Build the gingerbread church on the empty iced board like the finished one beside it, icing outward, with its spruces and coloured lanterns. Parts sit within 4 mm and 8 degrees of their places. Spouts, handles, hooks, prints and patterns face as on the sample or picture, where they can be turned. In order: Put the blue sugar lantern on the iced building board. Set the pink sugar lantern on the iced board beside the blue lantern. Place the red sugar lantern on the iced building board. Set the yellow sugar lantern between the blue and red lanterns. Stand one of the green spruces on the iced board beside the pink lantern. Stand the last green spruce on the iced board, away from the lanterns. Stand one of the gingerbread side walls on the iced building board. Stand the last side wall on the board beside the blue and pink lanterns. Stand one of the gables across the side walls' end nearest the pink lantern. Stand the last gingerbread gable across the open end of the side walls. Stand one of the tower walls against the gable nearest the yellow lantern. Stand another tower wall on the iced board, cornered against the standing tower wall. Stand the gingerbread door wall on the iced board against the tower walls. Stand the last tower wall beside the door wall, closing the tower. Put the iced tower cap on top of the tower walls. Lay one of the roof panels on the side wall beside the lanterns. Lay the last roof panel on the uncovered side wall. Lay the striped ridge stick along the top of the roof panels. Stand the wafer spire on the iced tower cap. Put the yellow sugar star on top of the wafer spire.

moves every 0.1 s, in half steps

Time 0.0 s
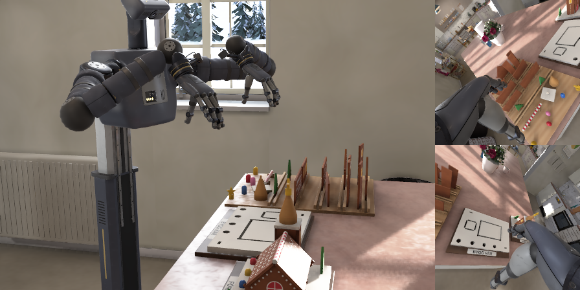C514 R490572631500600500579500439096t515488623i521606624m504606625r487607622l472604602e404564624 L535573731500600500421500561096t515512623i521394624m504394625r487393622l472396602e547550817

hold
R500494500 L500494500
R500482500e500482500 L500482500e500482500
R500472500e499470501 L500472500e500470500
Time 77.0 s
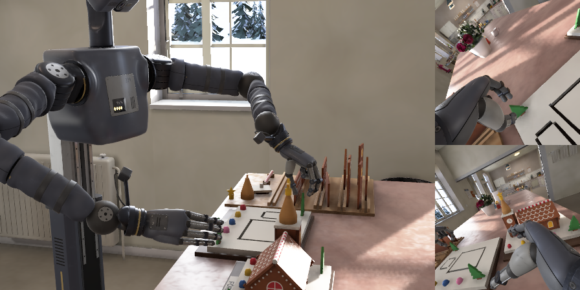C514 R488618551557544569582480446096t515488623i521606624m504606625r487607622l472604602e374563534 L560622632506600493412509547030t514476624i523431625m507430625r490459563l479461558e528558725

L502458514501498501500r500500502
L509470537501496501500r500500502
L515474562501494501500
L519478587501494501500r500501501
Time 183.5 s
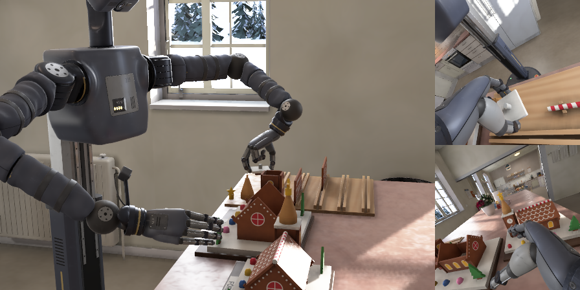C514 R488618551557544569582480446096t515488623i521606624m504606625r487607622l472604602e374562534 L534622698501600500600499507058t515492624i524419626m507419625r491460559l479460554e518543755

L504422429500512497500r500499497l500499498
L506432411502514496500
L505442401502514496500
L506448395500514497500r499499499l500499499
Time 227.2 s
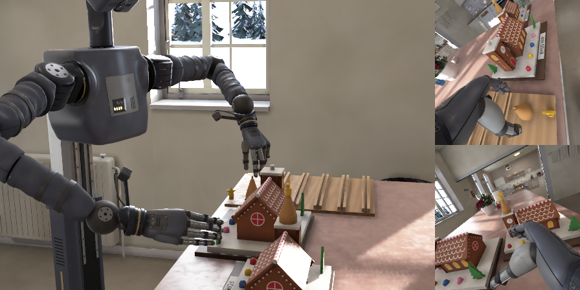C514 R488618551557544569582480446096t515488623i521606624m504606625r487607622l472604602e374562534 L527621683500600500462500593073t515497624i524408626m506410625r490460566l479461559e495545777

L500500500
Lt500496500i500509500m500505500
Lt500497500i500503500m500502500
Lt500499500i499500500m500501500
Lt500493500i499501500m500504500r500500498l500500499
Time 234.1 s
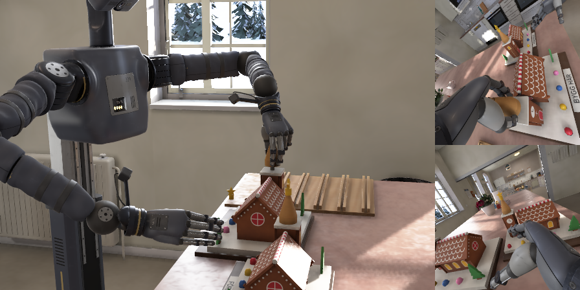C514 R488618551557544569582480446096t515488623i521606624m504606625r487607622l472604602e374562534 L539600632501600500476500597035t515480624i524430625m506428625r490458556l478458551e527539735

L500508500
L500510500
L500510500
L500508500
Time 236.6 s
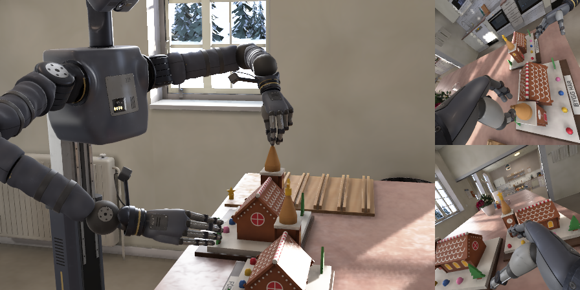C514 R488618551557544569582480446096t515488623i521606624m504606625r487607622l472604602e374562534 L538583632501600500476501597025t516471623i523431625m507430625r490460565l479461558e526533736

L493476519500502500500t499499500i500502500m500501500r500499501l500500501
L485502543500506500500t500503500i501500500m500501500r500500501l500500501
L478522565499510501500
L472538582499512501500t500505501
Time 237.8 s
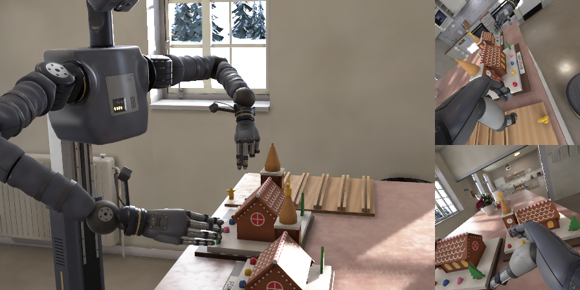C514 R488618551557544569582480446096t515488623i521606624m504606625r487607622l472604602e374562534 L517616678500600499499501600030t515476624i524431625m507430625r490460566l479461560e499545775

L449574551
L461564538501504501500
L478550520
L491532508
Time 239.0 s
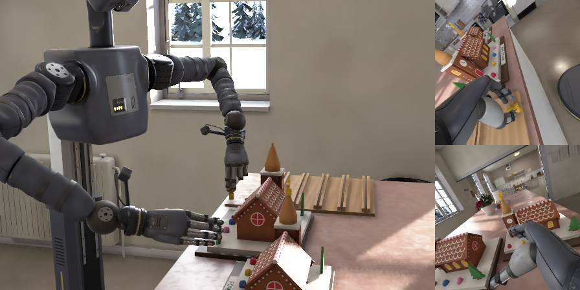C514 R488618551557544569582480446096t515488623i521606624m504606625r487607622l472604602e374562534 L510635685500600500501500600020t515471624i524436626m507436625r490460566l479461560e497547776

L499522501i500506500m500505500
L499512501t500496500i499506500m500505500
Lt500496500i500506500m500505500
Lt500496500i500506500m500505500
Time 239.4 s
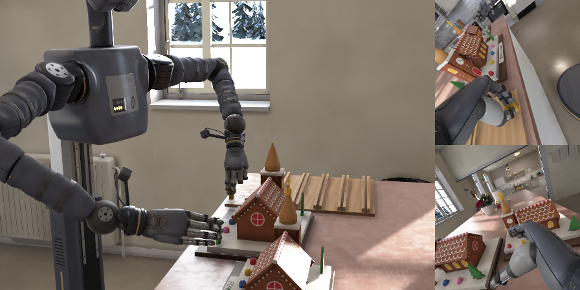C514 R488618551557544569582480446096t515488623i521606624m504606625r487607622l472604602e374562534 L510638685500600500501500600008t515466624i524444626m507442625r490460566l479461560e498548775

L500500500t500496500i500506500m500505500
Lt500496500m500505500
Lt500497499i499503499m500501499
L500498500t501491497i498505498m499503498r500500498l500500498
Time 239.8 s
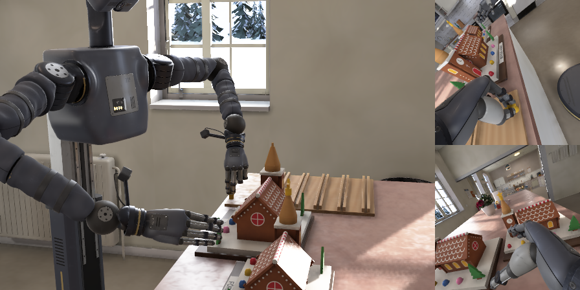C514 R488618551557544569582480446096t515488623i521606624m504606625r487607622l472604602e374562534 L510638685500600500501500600003t515465625i524448626m507445625r490460566l479461560e498548775

L501484501t501484494i498507496m499506496r500500497
L501466499t502482493i498508496m499507496l501500497
L506452492501496499500i498510496m500508496r500500497
L512444481501490499500t502484494r500500497l501499497
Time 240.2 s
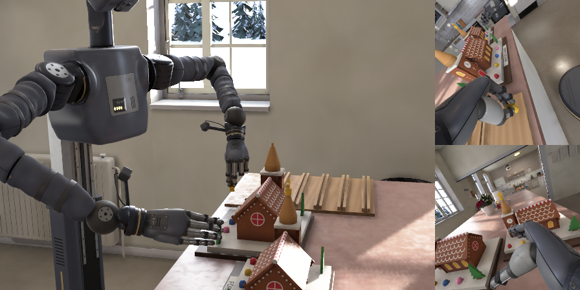C514 R488618551557544569582480446096t515488623i521606624m504606625r487607622l472604602e374562534 L511630684500600500499500600001t515463624i524447626m507445625r491460563l479461557e496546777

L525436462500482500500
L538428444500476500500r500500497l500500498
L545422433501470501500r500500497l500500498e549494464
L546418429501464501500e555488456
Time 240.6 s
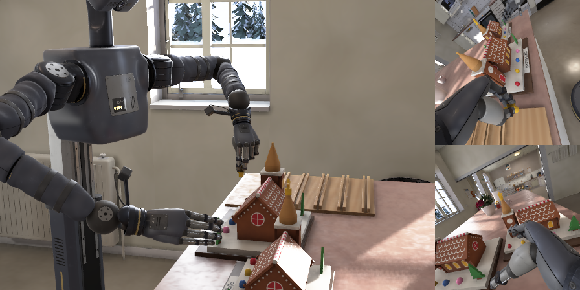C514 R488618551557544569582480446096t515488623i521606624m504606625r487607622l472604602e374562534 L519613672500600501479499598001t515463624i525448626m507445625r491460559l479460554e501545773

L543414432500458500500r499499497l500499498e555484453
L535408437499452499500e550476447
L527402441499446499500
L524402440497440497500r500499499l500499499
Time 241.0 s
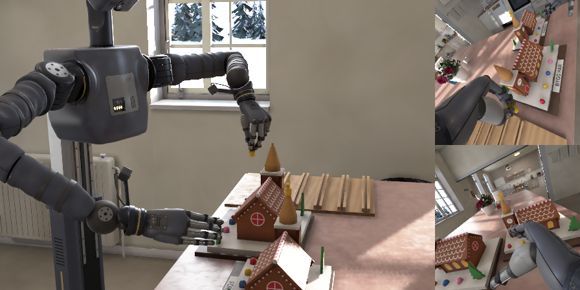C514 R488618551557544569582480446096t515488623i521606624m504606625r487607622l472604602e374562534 L527593658500600500445500583001t515463624i525448626m507445625r490459557l479459552e513540761

L526408433497436497500
L531416427496434496500e558450388
L535432420496438496500t503483494r500499499l500500499e550450377
L537450418496442496500e538454375
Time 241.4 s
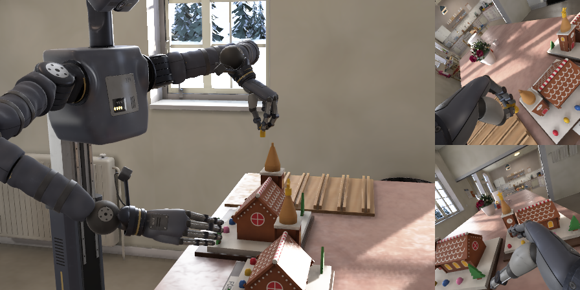C514 R488618551557544569582480446096t515488623i521606624m504606625r487607622l472604602e374562534 L534576641504600498413504549001t515463624i525448626m507445625r490458556l478458551e525531738

L532472434497452494500
L524492452499464496500
L514510477499480499500
L506522495499492499500
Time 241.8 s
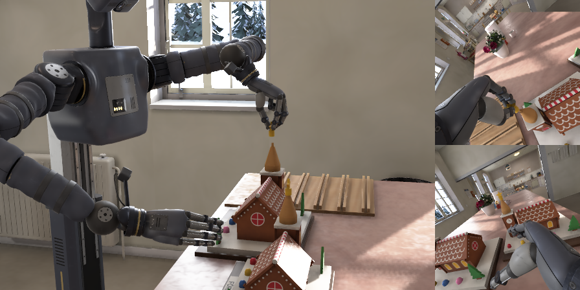C514 R488618551557544569582480446096t515488623i521606624m504606625r487607622l472604602e374562534 L538575632506600498404506528001t516463624i525448626m507445625r490458556l478459551e529527720

L501518501
hold
hold
hold
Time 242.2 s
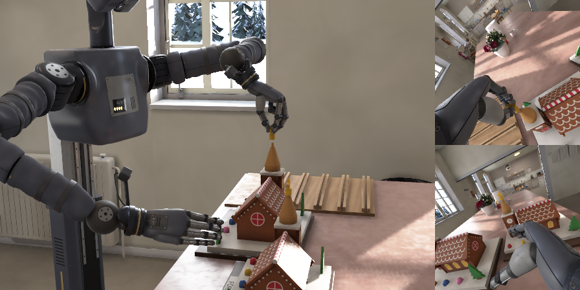C514 R488618551557544569582480446096t515488623i521606624m504606625r487607622l472604602e374562534 L538577632507600498404507527001t516463624i525448626m507445625r490458556l478459551e529528720

hold
L503504500499490501500
L506508500498482504500
L504510499500488503500
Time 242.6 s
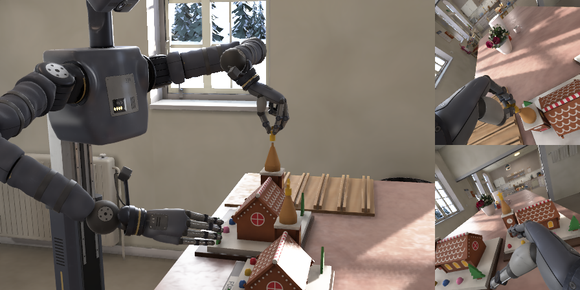C514 R488618551557544569582480446096t515488623i521606624m504606625r487607622l472604602e374562534 L539578632506600498402506521001t516463624i525448626m507445625r490458556l478459551e529528718

L501508499
L500508500
L499508501
L499508501
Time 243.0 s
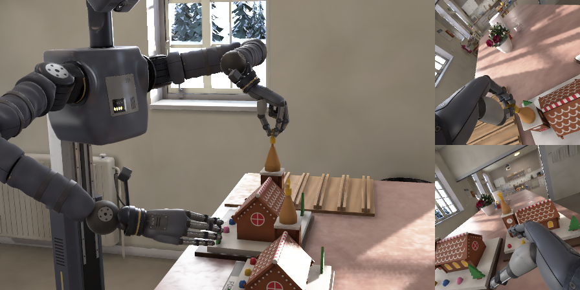C514 R488618551557544569582480446096t515488623i521606624m504606625r487607622l472604602e374562534 L539580632505600498402506519001t516463624i525448626m507445625r490458556l478459551e530529717

L499508501
L500508500
L500508500
hold
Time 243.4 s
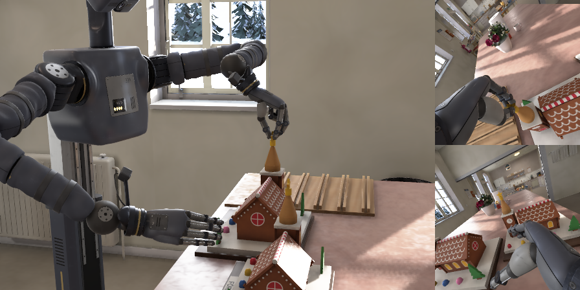C514 R488618551557544569582480446096t515488623i521606624m504606625r487607622l472604602e374562534 L539582632505600498402506519001t516463624i525448626m507445625r490458556l478459551e530530717

hold
hold
Lt501491497i498505498m499504498
L500498500t501500500i500501500m500501500
Lt500502500i500498500m500498500
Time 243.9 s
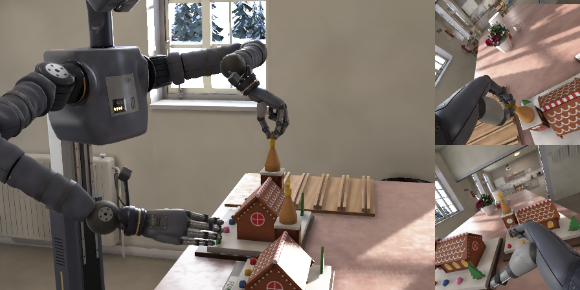C514 R488618551557544569582480446096t515488623i521606624m504606625r487607622l472604602e374562534 L539581632505600498402506519003t516464624i525447626m507445625r490458556l478459551e530530717

Lt500503500i500497500m500497500
Lt500503500i500496500m500496500
Lt500507500i500487500m500492500r500501502l500501501
Lt500506500i500489500m500492500r500503503l501503503
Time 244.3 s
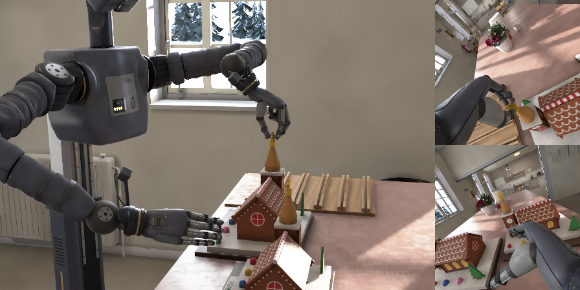C514 R488618551557544569582480446096t515488623i521606624m504606625r487607622l472604602e374562534 L539581632505600498402506519015t516470624i525439626m507439625r490459557l478459551e530530717

Lt500503500i499492499r500501506l501502505
Lt500499500i499500499m499499500r500501504
L500488500t500507500i499493499m499493500r500500503
L500472500t499515500i500485500m499485500r500500502l500499503
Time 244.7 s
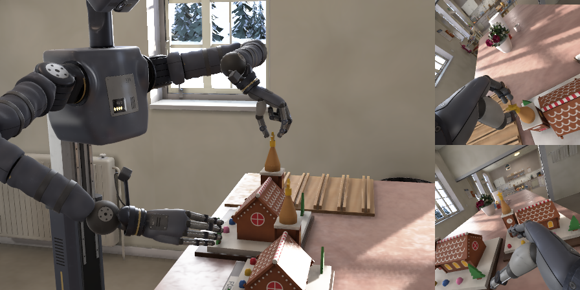C514 R488618551557544569582480446096t515488623i521606624m504606625r487607622l472604602e374562534 L539580632505600498402506519026t515474624i524432625m506432625r490460562l479461556e530530717

L500460503t499519500i500481500m500481500r500500502e496476504
L498458504500502500500r500500502l500500503e495476510
L503460519500510500500r500500502e493484534
L509464543500520500500r500500502e488494567
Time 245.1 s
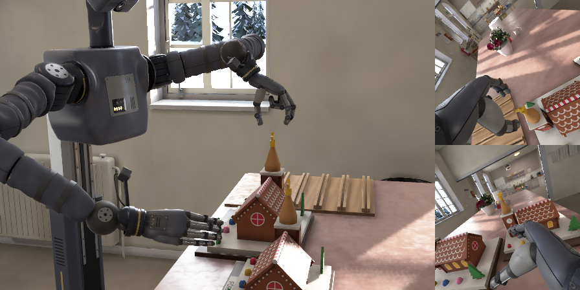C514 R488618550557544569582480446096t515488623i521606624m504606625r487607622l472604602e374562534 L539571635505600498403506525059t515490624i524416625m506416625r490460564l478461559e529525721

L516472574499528499500r500500502e477508606
L516484601499534499500e462524637
L514494608500536500500e449534640
L512500600500534503500e441536623
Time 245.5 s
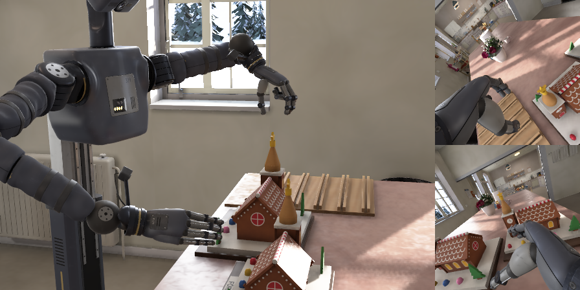C514 R488618551557544569582480446096t515488623i521606624m504606625r487607622l472604602e374562534 L543568656505600496413507548060t514491624i524416625m506416625r490460566l478461559e521530747

L509508573501528501500
L506514543501520501500
L503512519501510501500
hold
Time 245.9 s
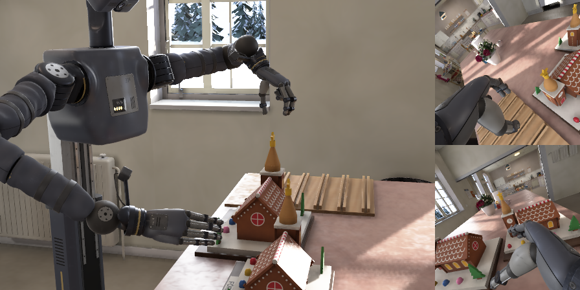C514 R488618551557544569582480446096t515488623i521606624m504606625r487607622l472604602e374562534 L544570664504600496419506558060t514491624i524416625m506416625r490460566l478461559e513535761

hold
L500500500
hold
hold
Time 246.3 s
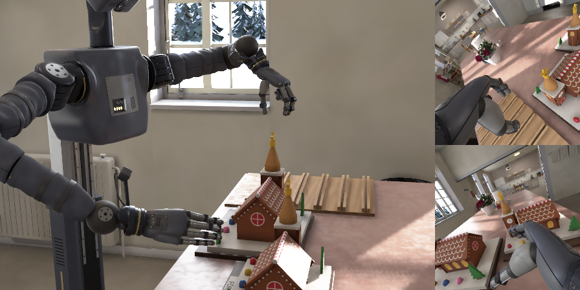C514 R488618551557544569582480446096t515488623i521606624m504606625r487607622l472604602e374562534 L544570664504600496419505558060t514491624i524416625m506416625r490460566l478461559e513535761

hold
hold
hold
hold
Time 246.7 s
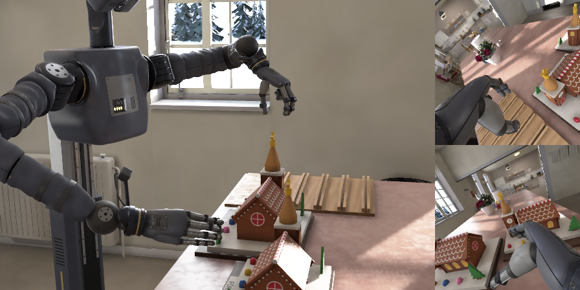C514 R488618551557544569582480446096t515488623i521606624m504606625r487607622l472604602e374562534 L544570664504600496419505558060t514491624i524416625m506416625r490460566l478461559e513535761

done
